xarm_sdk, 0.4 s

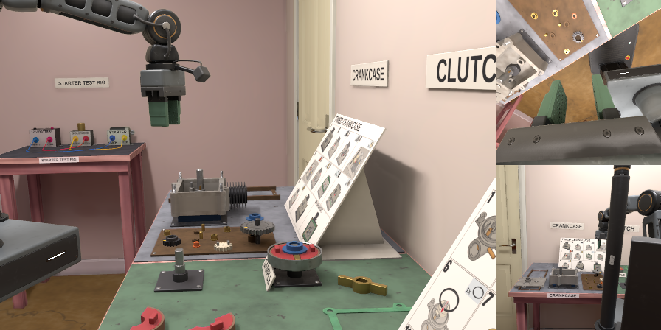R 352 288 277, 0 0 -100, 2 -100 0, 38. Base. Camera 886 -582 354, -36 91 -17, 93 37 -2
arm.set_servo_cartesian([352.4, 287.7, 276.9, 179.9, 0.1, 1.3])
arm.set_gripper_position(344)
base.move(0.0, 0.0, 0.0)

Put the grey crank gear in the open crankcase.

arm.set_servo_cartesian([351.7, 287.9, 202.8, 180.0, -0.1, 1.4])
